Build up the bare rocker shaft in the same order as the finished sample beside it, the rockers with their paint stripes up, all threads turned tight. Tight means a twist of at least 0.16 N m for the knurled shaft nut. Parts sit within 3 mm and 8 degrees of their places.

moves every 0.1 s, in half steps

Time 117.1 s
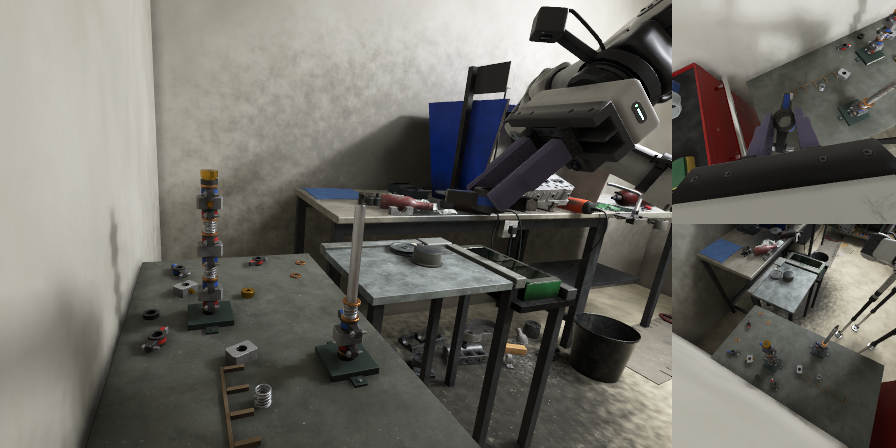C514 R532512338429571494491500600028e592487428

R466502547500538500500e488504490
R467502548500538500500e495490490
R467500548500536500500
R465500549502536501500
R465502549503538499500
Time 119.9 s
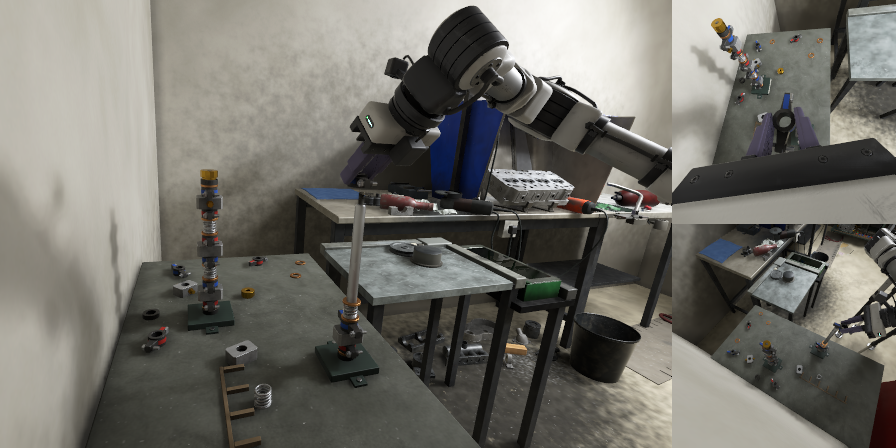C514 R508517395458570557580500559028e592483425

R520512539
R512516519
R505522508
R501524503
R500522500
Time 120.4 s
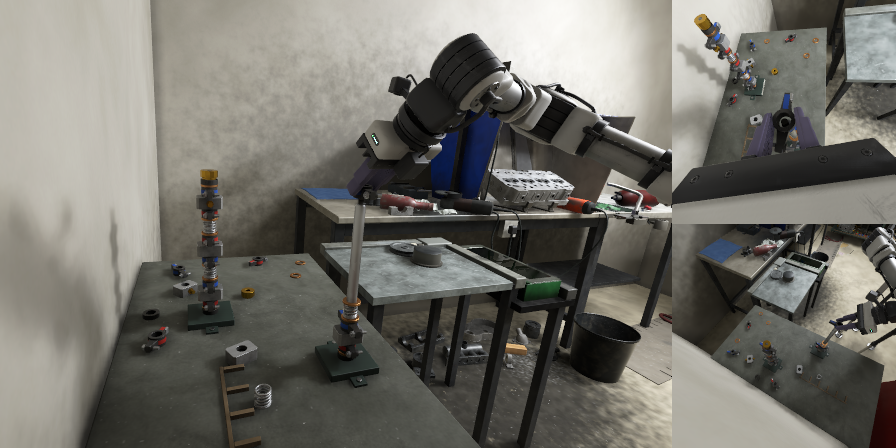C514 R510522399458570557581499559028e595485430

R500516500
R500514500
R500512500
R501514498
R501520498
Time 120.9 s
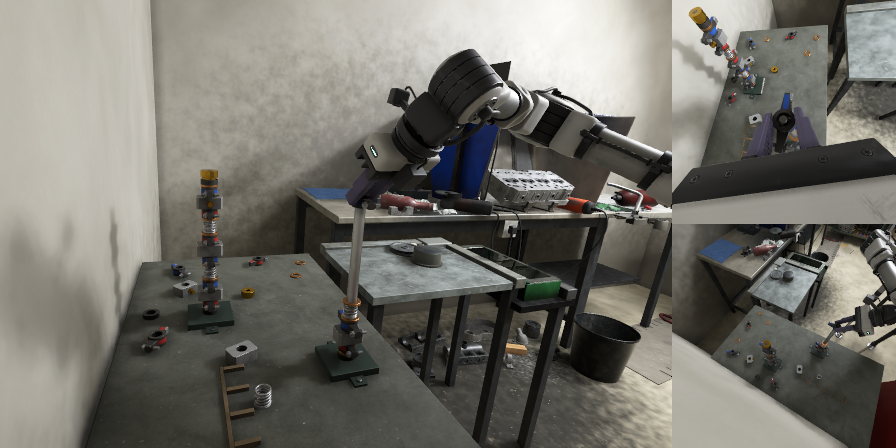C514 R510526399458570557580500559028e595486431

R501532498
R501542498
R502560501
R502578501498500499500
R503594499
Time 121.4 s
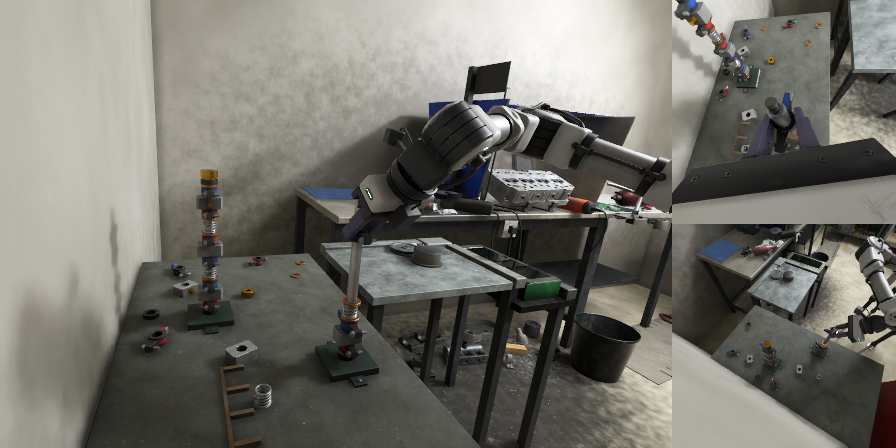C514 R510542399458571557580500559028e593493432

R501604498
R503602499
R503592499
R503568499
R503544499
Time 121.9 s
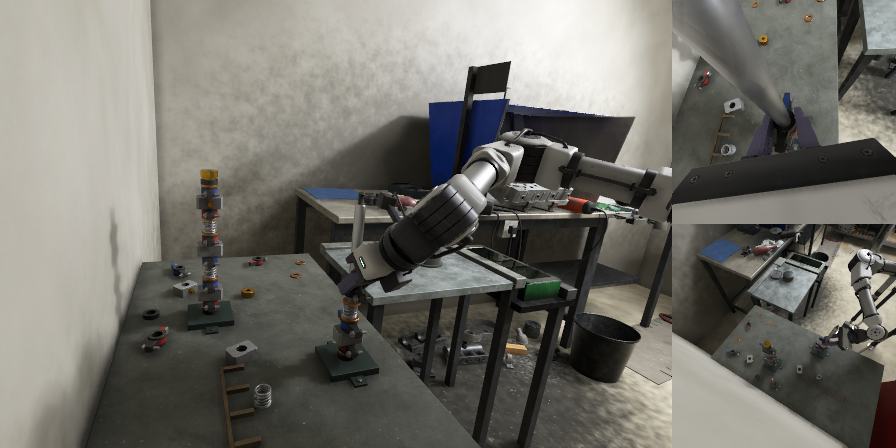C514 R509565399458570557580500560028e590505433

R503524499
R503512499
hold
hold
R503508499498500499519
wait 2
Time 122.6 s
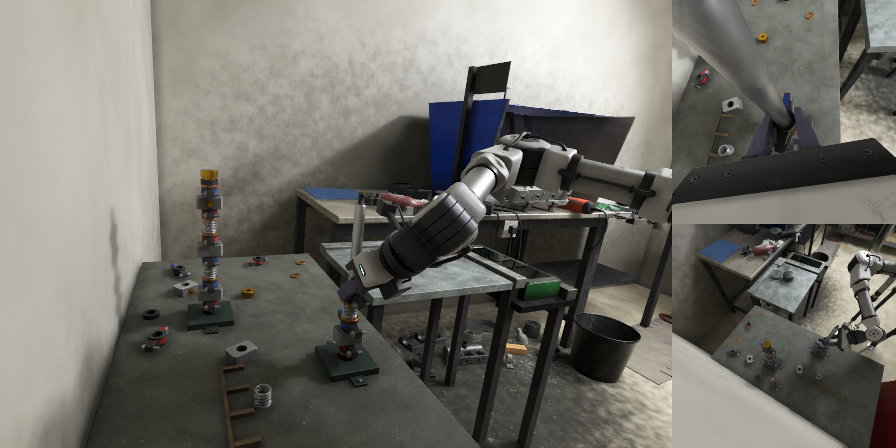C514 R510567399458570557580500560032e590506433

hold
R499500502
hold
R504486493
R514466481502500501500
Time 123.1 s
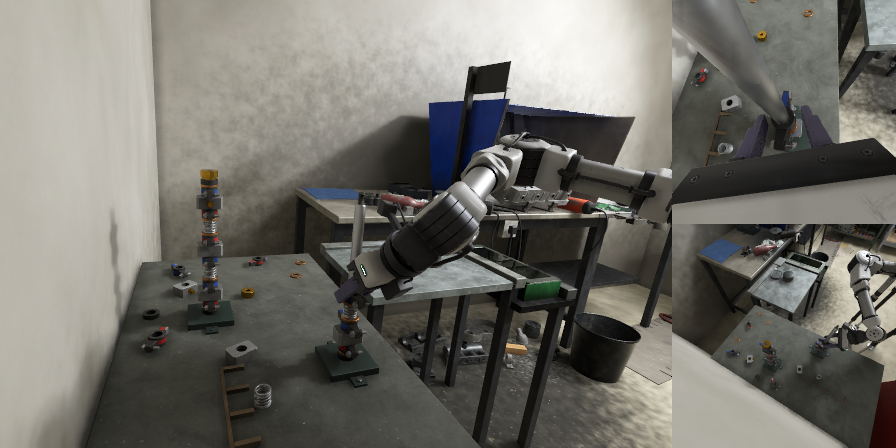C514 R511566398458571557580500560047e590506433

R524452465
R530450455
R521456447500500500518
R502464440e474466458
R477474438501498498500e467464444
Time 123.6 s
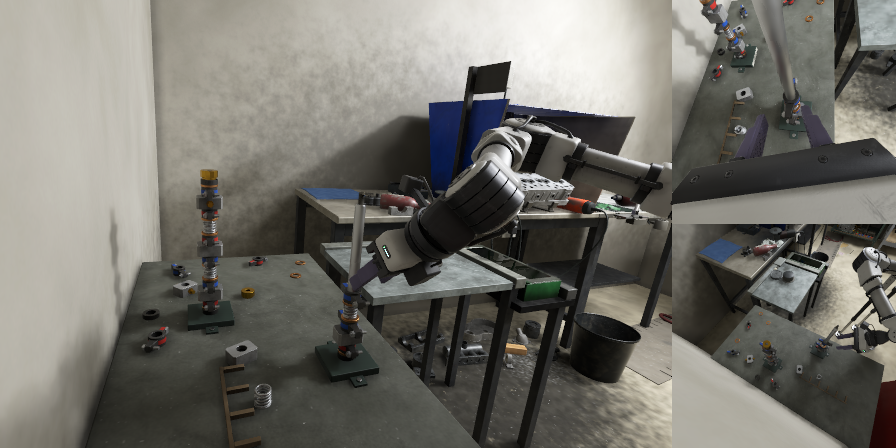C514 R514554384457570557580500560054e586499427

R451484439501496498500e461480435
R429498451500496500500
R414514467499496502500
R409532487500494500500
R410544505500492500500
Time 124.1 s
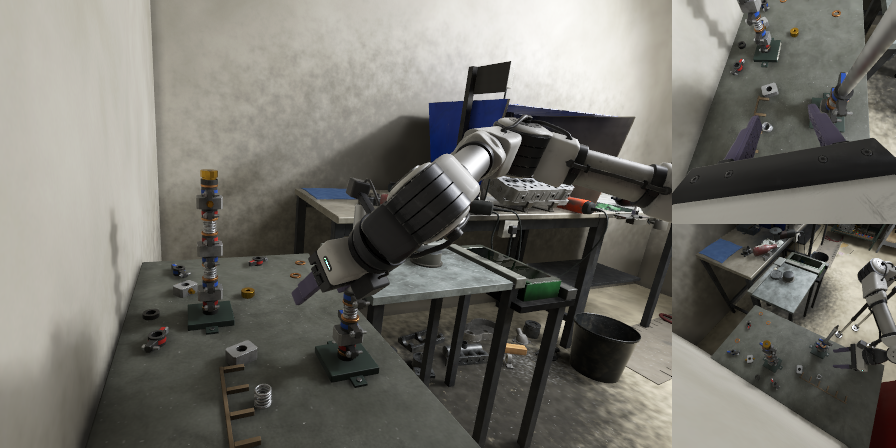C514 R493557375456570556578499563065e576500412

R416556521499492502500
R423564532499492502500
R432570540499492502500
R441574541500494500500
R451572540500494500500
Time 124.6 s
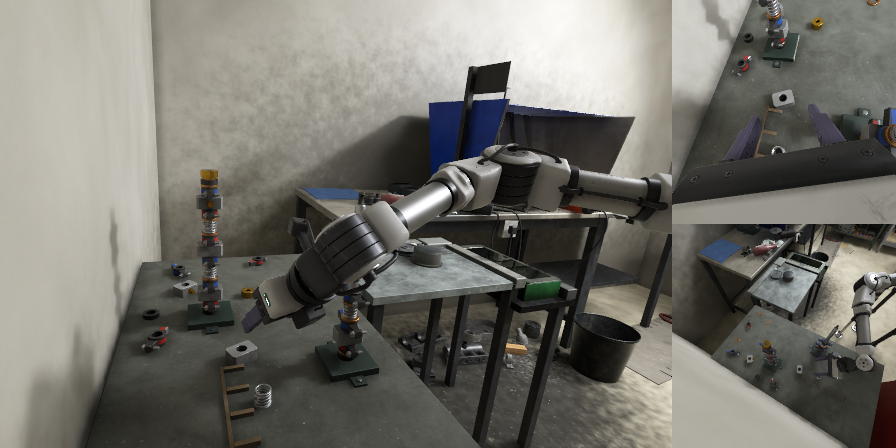C514 R475575384453571553574499567065e572512408

R459566536
R469558530499496502500
R478550524
R484540518
R490530512500498500500
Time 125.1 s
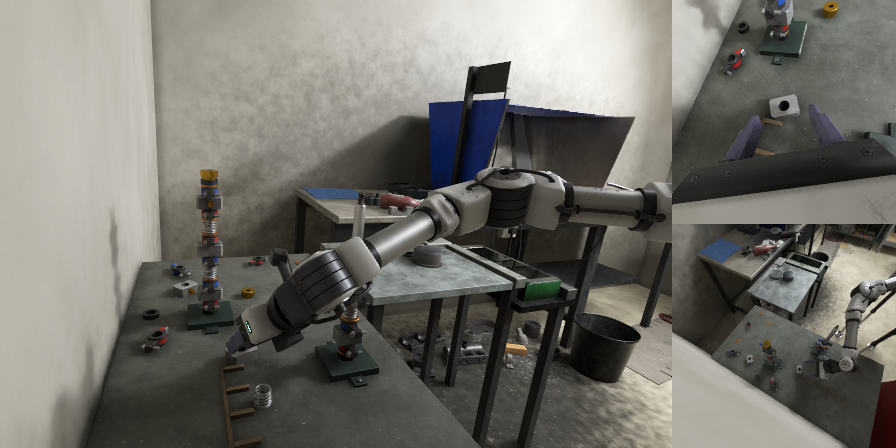C514 R468588391451570552572499569065e571521406

R493518507
R497508505
hold
hold
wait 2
R493508507
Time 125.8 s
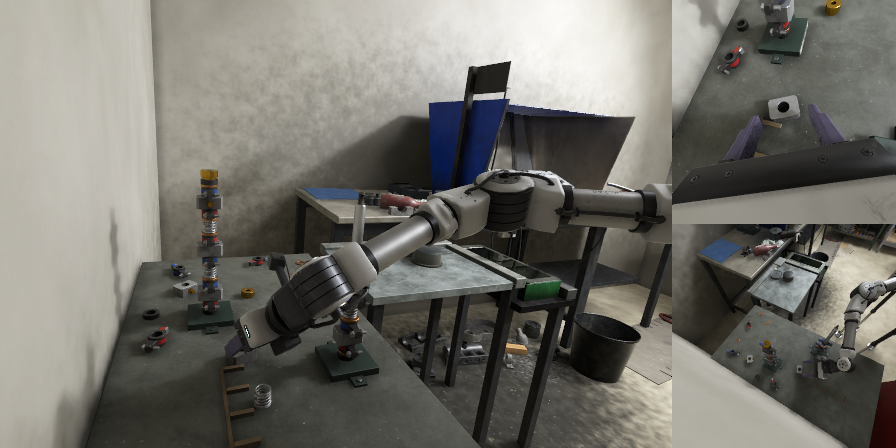C514 R468589392451570551572499569065e571523405

R486518515500502500500
R482526517
R482524517
R484520514
R489514510499500502500
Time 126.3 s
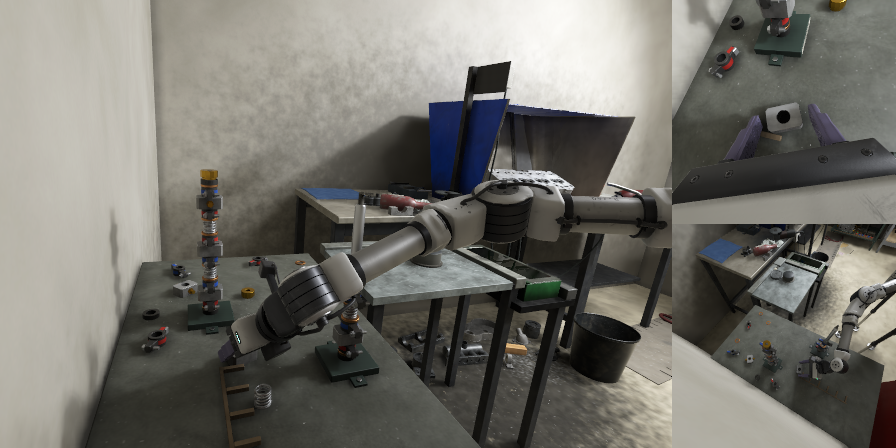C514 R464595396452571552573499569065e570527402

R494508506
R497504505
R499502502
hold
R500500500500500500460
R500500500500500500460
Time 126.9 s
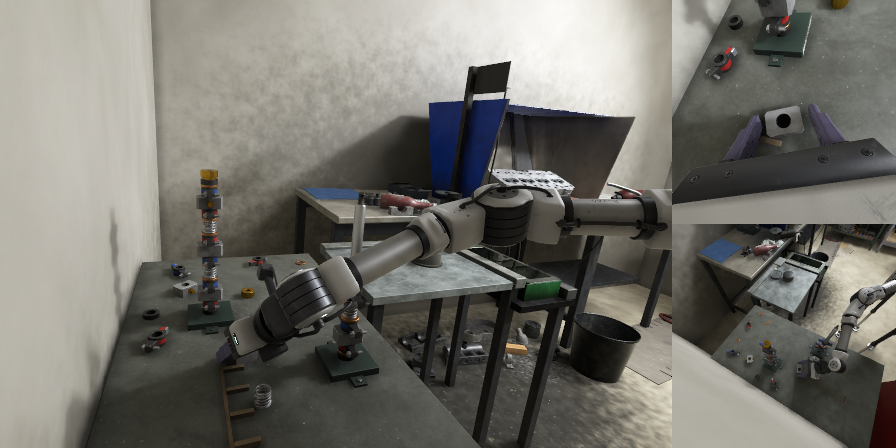C514 R463596397451570552573500569065e570528402

R500500500500500500460
hold
R500500500500500500460
R500500500500500500460
R500500500500500500490
R500500500500500500490
R500500500500500500490
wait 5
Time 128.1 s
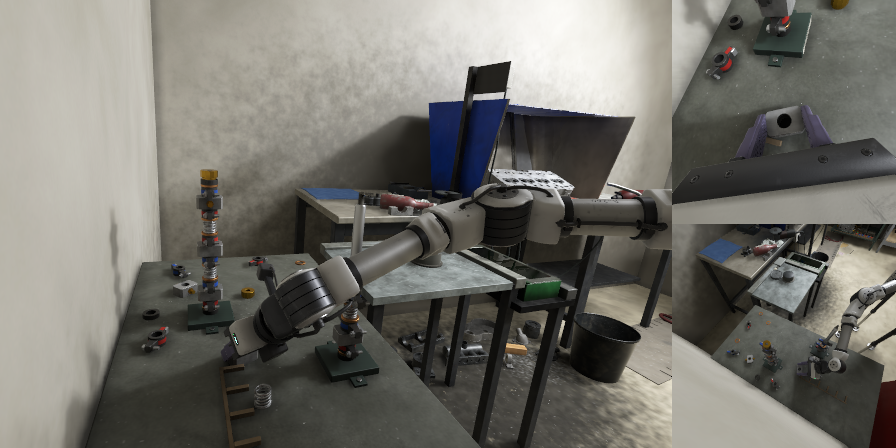C514 R463596397451570552573500569047e570528402

R500474500
R500444500
R500418493500492500500
R499406483500484500500
R498398473500476500500
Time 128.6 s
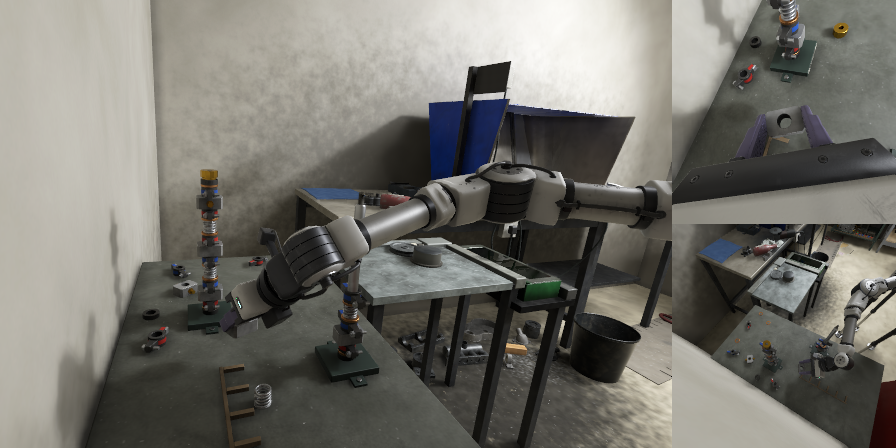C514 R463578395447570548567500574047e571519406

R499396468500472500500
R500396467500468500500
R500400467500464500500
R500402469500462500500e522444528
R500402474500464500500
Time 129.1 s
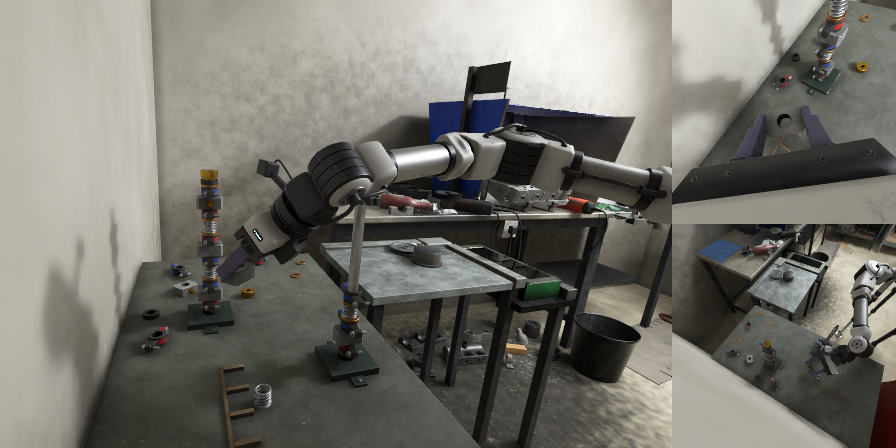C514 R463551386435570529540499592047e577504415

R499398478500464500500
R502398482500464500500
R504396490500464500500
R504396498500466500500
R504398509500470500500
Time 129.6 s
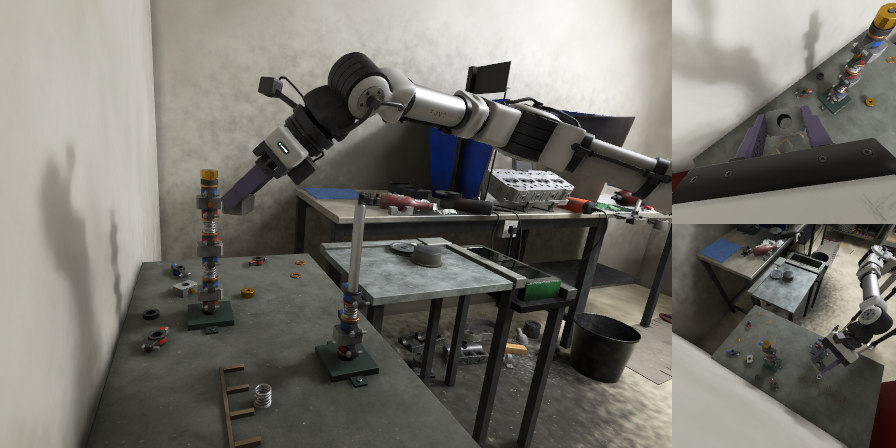C514 R463523383430571507509499600047e583493420

R503406521500474500500
R504422531500482500500
R505446534500490500500
R502472523
hold
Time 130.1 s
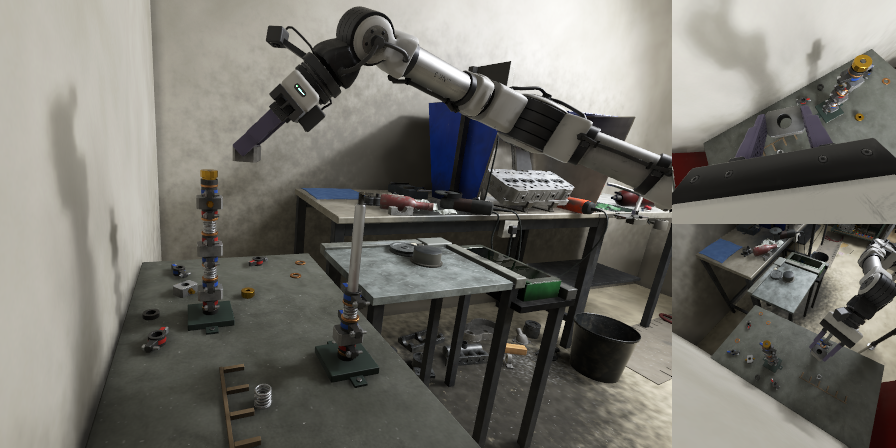C514 R464508390429571498497499600047e586489423

hold
R500500500
hold
R500490500e502490501
R500474500e501474503
R500458500e501458503
